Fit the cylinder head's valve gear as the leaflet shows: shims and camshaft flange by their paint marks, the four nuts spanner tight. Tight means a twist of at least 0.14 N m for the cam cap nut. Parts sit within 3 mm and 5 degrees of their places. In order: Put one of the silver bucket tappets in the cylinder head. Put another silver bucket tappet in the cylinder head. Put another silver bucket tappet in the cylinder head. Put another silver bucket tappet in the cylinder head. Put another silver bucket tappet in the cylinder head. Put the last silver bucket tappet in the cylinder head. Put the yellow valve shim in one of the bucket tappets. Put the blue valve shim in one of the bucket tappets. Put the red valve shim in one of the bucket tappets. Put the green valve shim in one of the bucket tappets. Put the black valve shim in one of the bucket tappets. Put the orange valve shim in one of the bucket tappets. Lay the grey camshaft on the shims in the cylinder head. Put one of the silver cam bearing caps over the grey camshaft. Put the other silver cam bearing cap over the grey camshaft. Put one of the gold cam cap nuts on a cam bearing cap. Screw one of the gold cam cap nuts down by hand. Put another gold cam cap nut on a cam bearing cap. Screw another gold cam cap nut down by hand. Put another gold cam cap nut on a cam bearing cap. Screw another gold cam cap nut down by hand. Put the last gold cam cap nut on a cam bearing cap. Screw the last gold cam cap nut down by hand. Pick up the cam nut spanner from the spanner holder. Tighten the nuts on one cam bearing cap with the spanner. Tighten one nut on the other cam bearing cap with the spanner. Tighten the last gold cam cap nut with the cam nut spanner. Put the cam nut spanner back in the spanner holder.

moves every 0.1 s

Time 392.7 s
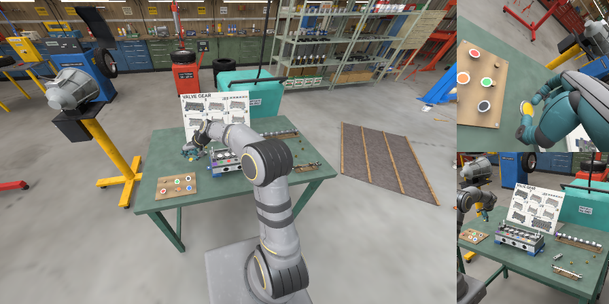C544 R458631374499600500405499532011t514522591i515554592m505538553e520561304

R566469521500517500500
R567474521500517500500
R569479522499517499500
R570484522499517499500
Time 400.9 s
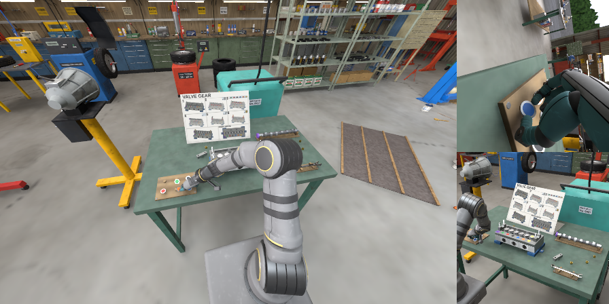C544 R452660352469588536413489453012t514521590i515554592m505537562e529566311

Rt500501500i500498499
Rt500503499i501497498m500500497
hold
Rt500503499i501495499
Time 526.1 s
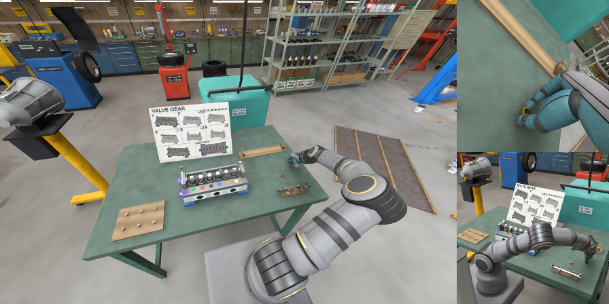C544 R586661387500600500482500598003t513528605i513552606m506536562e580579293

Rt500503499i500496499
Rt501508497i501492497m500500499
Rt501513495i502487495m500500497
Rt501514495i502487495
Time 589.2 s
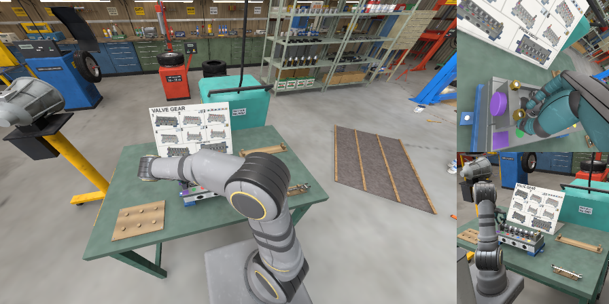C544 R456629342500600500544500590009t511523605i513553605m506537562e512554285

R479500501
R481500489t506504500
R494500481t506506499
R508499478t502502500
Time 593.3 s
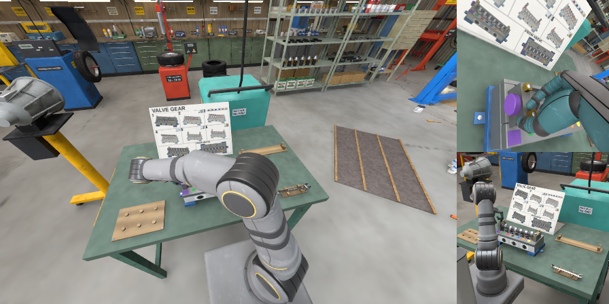C544 R451630341500600500544500590008t513525604i513554605m506537562e509556286

R519499488t499500500
R525500499t499499500
R521500511i499493499
R509499521i500494499
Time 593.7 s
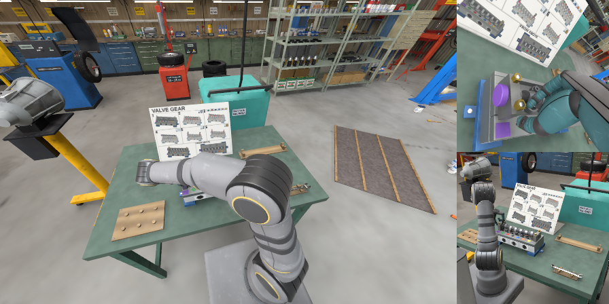C544 R456630339500600500544500590009t513525604i513555605m506537562e512553283

R493500522i500499500
R482500515
R479500501
R481500489t506505500
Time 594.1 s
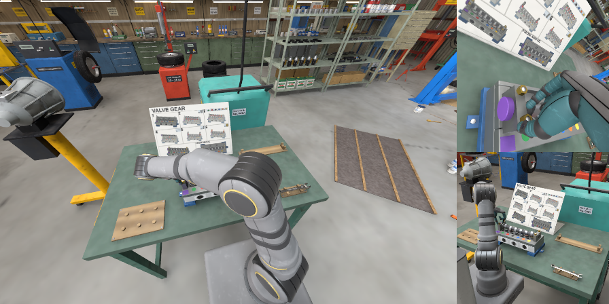C544 R452630343500600500544500590011t511522605i513554605m506537562e510555286

R494500481
R508499478
R519499488t499500500
R525500499t499499500
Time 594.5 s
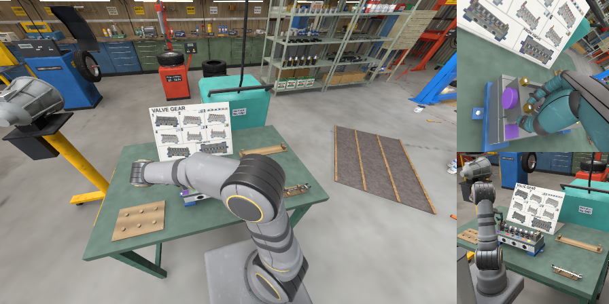C544 R453630338500600500544500590011t513525605i513560606m506537562e511554284

R520500511i499493499
R509499521i500495499
R493500522i500499500
R482500515
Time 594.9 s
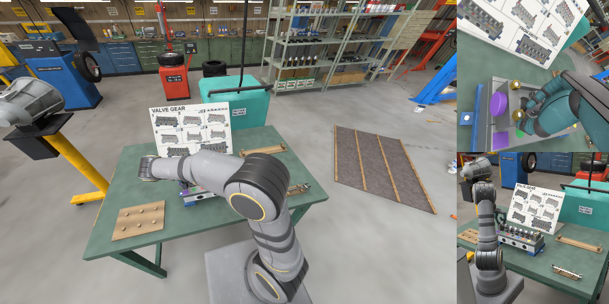C544 R455630343500600500544500590011t509521605i513554605m506537562e512554284

R479500500
R481499489t506505500
R494500481t506507499
R508499479t502503500
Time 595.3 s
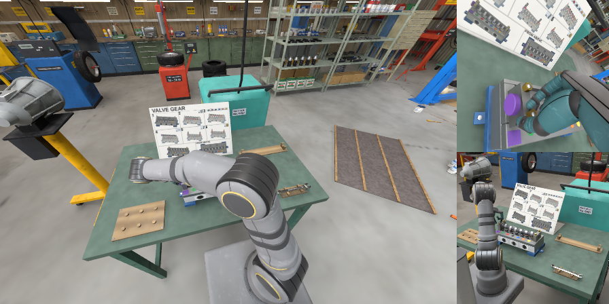C544 R451630340500600500544500590008t514525604i513554606m506537562e509556286

R519499488t500501500
R525500499t499499500
R520500510
R508500521i500495499
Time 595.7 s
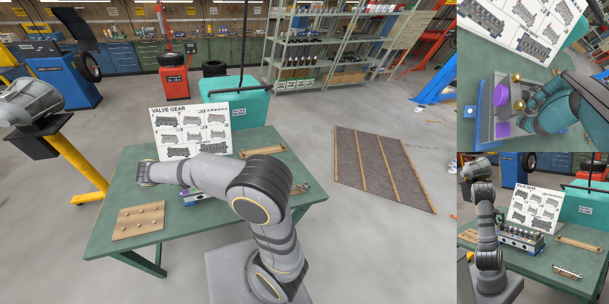C544 R456630339500600500544500590009t513525604i513555606m506537562e512553283

R493500522i500499499
R482500515e487509517
R479499500i500501500
R481499489t506505500
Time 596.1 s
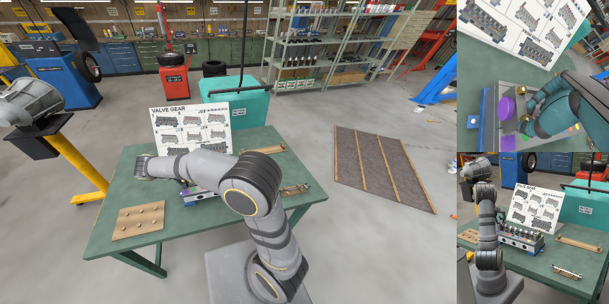C544 R452630343500600500544500590011t511522605i513554605m506537562e510555287

R494500481t506506499
R508500479t502502500
R519499488t499500500
R525500499t499499500
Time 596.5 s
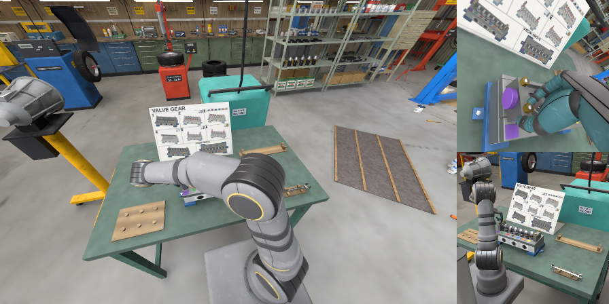C544 R453630338500600500544500590011t513525605i513560606m506537562e511554284

R521500511i499493499
R509499521i500494499
R493500522i500499500
R482500515
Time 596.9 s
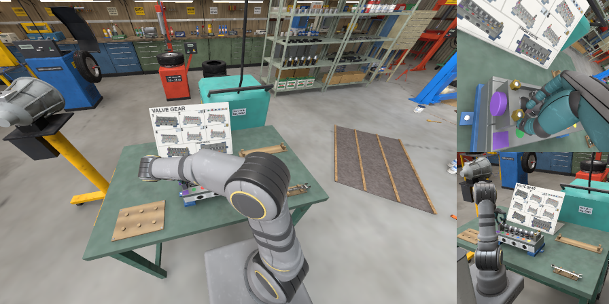C544 R455630343500600500544500590011t509521605i513553605m506537562e512554285

R479500501
R481500489t505505500
R494500481t505507500
R508499478t502503500
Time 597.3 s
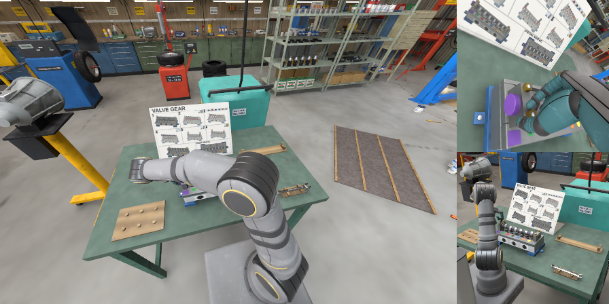C544 R451630340500600500544500590008t513525605i513554605m506537562e509556287

R519499487t500500499
R525500497t500499500
R522500501t499499500i499493499
Ri500495499
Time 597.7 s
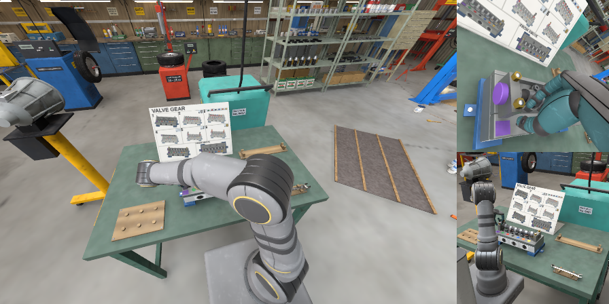C544 R456630339500600500544500590009t513525604i513555606m506537562e513553283

Ri500499500
hold
hold
R501491501
R501484501
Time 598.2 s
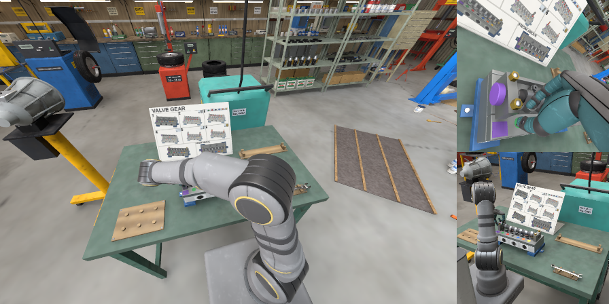C544 R457630339500600500544500590009t513524604i513554606m506537562e514553283

R501480501
R501483500
R501489501
hold
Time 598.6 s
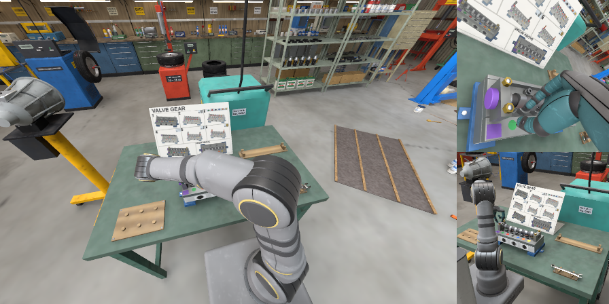C544 R457624339500600500544500590009t513524604i513554606m506537562e515552281

R501497501
hold
hold
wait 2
Rt500496501i500505501m499500504
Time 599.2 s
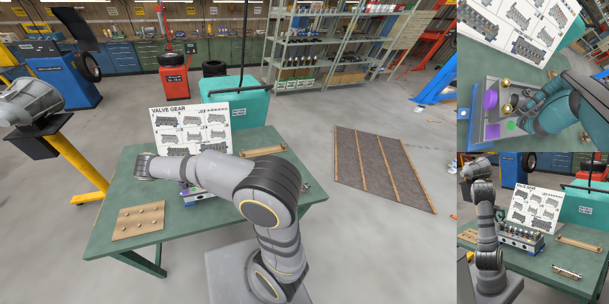C544 R457624339500600500544500590009t513524604i513554606m506537562e515552281

Rt500486502i500516502m499504520
Rt500474501i504526500m497524537
Rt500471498i507527498m497541536
Rt500478497i506519497m500546522
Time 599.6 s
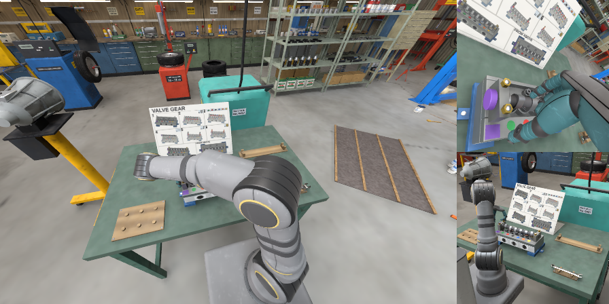C544 R457624339500600500544500590055t512501606i516580607m502557599e515552281

Ri504509498m502532506
Ri502503499m503516500
hold
R502500501t500504501i500497501m501498500
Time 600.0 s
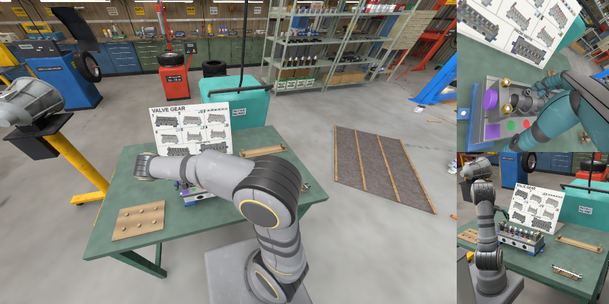C544 R457624339500600500544500590081t512490603i520588605m505589606e515552281

R511500502498498501500t500510501i500492501m501491500
R523500504497497502500t500514501i500488501m500489500
R541500507494494502500t500513500m500489499
R555499509493492503500t500512500m500489500
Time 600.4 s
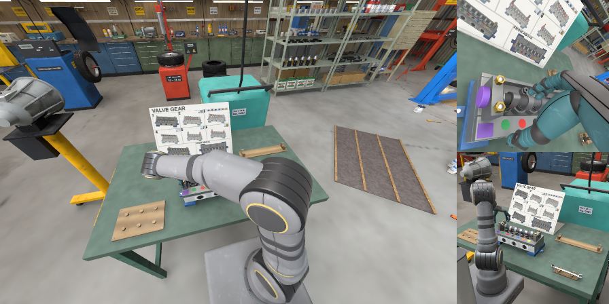C544 R462624340499600497542503591061t513503605i520576607m505578605e519551278

R566499511491490503500t500513500i500495499m500488500
R571499511490489504500t500514500i500492499m500488500
R574500512489488504500t500512500i500491500m500488500
R574500512489488504500t500510500i500489500m500488500
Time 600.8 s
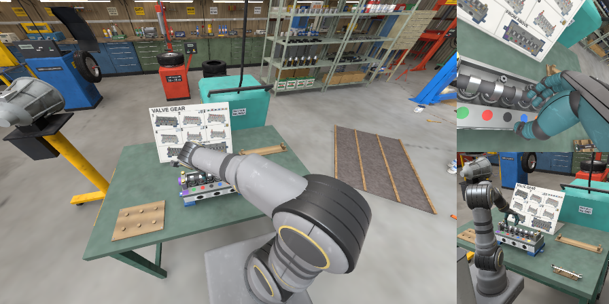C544 R482624343496599487531513594034t512519605i520568605m505563605e529549268

R575500512489488503500t500503500i500488500m500493500
R574500512489488502500t500503500i500488500m500495500
R574500511489488502500t500503500i500494500m500497500
R574500512489488502500t500502499i500499499
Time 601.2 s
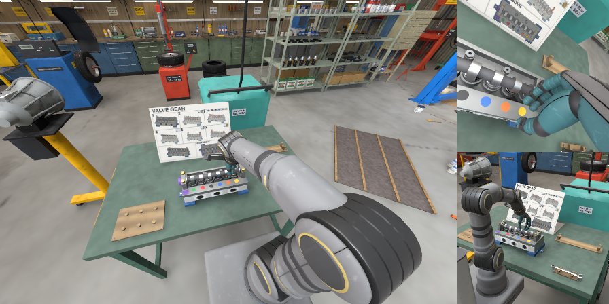C544 R502624345495597477520524595020t512523605i520555606m505555605e534549263

R574502512489488502500t501507498i500497499m500495499
R574504512489488501500t500501500m500499500
R574508512489488500500t501505499i500496499m500498499
R573511512489488500500t501508498i499495499m500497498
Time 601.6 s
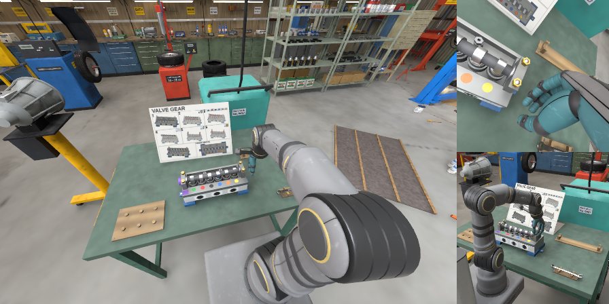C544 R527625349497593464506537593012t513528604i520552605m505552605e534549267

R572516511488487500500t500498501i500501501m500501501
R571520511488487499500m500502501
R569525511489487499500m500503501
R568529511489488498500
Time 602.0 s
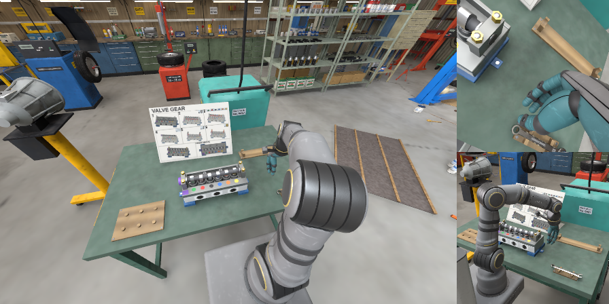C544 R549630352502588452495548587013t513527605i520552606m505553605e532550281

R564532510490488498500i500501500
R560533509490489498500
R551531507491490499500
R542527506493492499500
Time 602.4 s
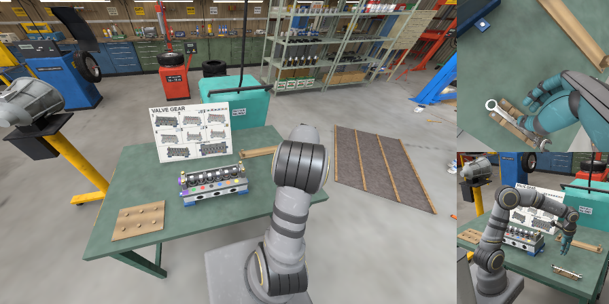C544 R568639354510582443486558581015t513526605i520553606m505553605e533556298

R530520505495494499500
R520514503497496499500
R512507502498497499500
R506503501
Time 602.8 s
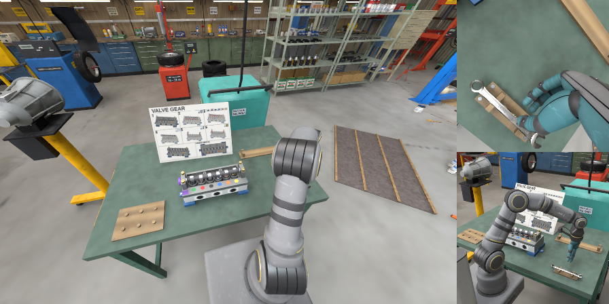C544 R576645355513579440482561577015t513526605i520553606m505553605e536561305

hold
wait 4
R499500500
hold
hold
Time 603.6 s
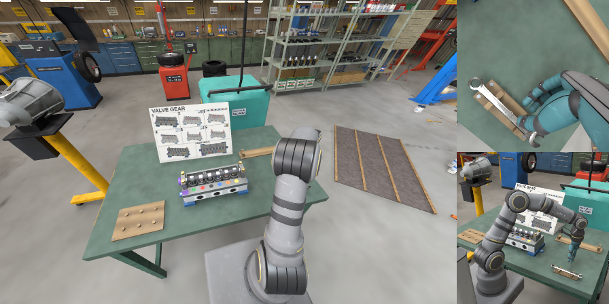C544 R577645355514579440481562576015t513526605i520553606m505553605e536561306

hold
hold
R501509496
R502518491
R502524488
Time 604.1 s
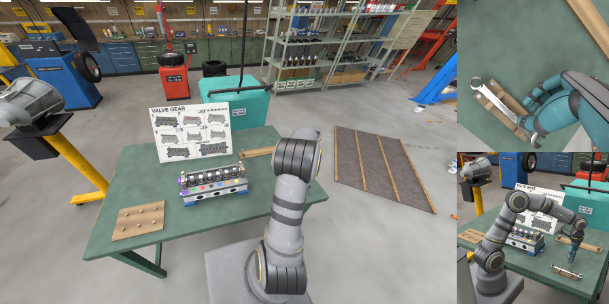C544 R577646355514579440481562576015t513526605i520553606m505553605e536561306

R502524488
R502521489
R502518490
R502516491
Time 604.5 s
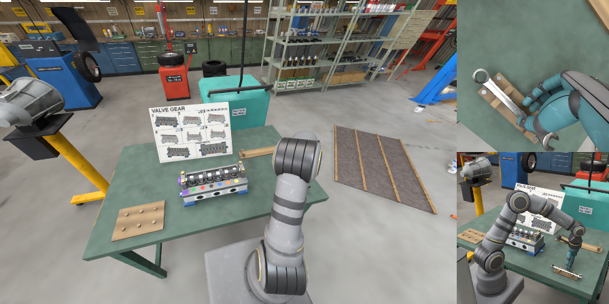C544 R577654351514579440481562576015t513526605i520553606m505553605e537562306

R502513492
R502509495
hold
hold
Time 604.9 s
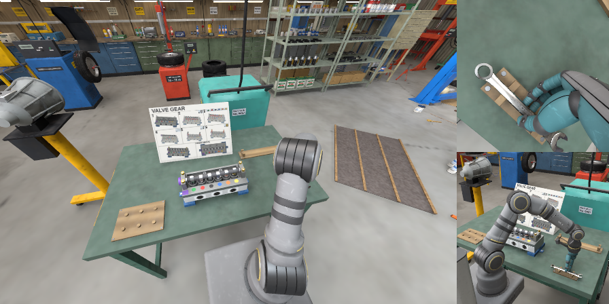C544 R578657349514579440481562577015t513526605i520553606m505553605e538562307

R500501499t500504500i500497500m500498500
Rt500506500i500494500m500496501
Rt500506500i500494500
Rt500506500i500494500m500495500
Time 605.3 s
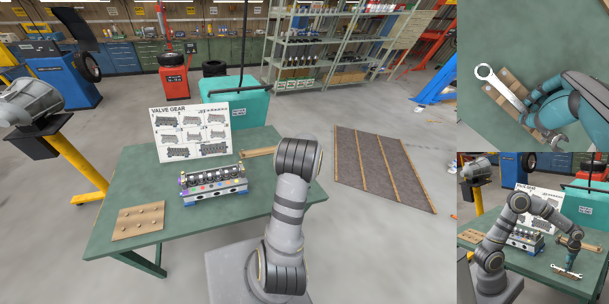C544 R578657349514579440481562576007t513530605i520549606m505549606e537562306

Rt500500499i500499499m500494499
Rt500500499m500494499
Rt500506498i500497499m500499499
Rt501513497i499494499m500498499
